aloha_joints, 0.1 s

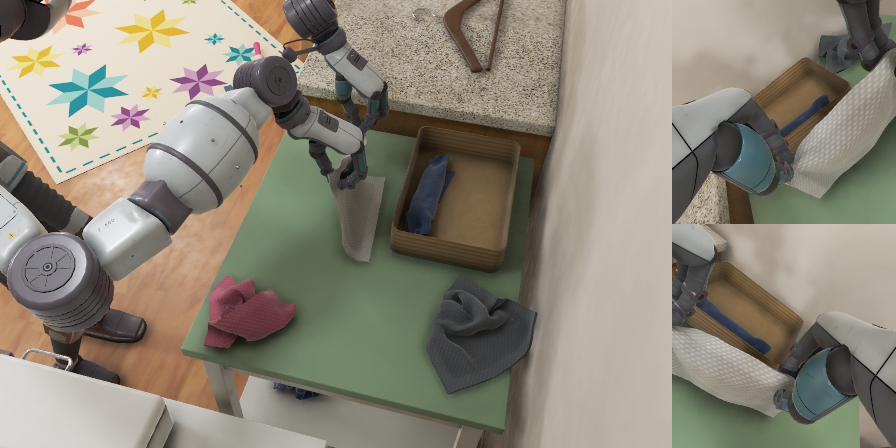R joints 108 30 -75 103 -132 85 -116, 796 6 187, 1 0 -100, 100 7 1, 0, tips 21 48 152, 30 70 154, 6 69 153. L joints 144 47 -124 106 68 -47 60, 800 190 169, 0 0 -100, -98 17 0, 0, tips 21 -52 152, 29 -69 154, 6 -66 153. Torso joints 406. Camera 1004 -855 1079, -16 63 -76, 97 23 -1
[2.505, 0.822, -2.162, 1.851, 1.188, -0.815, 1.056, 0.00, 0.021, -0.052, 0.152, 0.029, -0.069, 0.154, 0.006, -0.066, 0.153, 1.882, 0.526, -1.304, 1.794, -2.302, 1.483, -2.017, 0.00, 0.021, 0.048, 0.152, 0.030, 0.070, 0.154, 0.006, 0.069, 0.153, 0.406]

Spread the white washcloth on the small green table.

[2.487, 0.848, -2.164, 1.905, 1.129, -0.824, 1.105, 0.00, 0.025, -0.073, 0.143, 0.029, -0.053, 0.148, 0.007, -0.061, 0.151, 1.855, 0.545, -1.319, 1.854, -2.332, 1.495, -1.967, 0.00, 0.023, 0.060, 0.148, 0.030, 0.062, 0.151, 0.007, 0.066, 0.152, 0.406]
